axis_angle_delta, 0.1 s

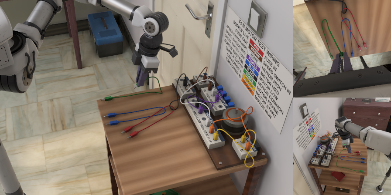R 628 -93 952, -23 7 -97, -27 -96 -1, 10. Base. Camera 80 -944 1802, 41 61 -68, 83 -56 -1

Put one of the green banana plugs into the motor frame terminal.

position: 4.2 -3.4 0.7; rotation: -0.28 -0.96 -0.03 16.8; gripper: 0.0
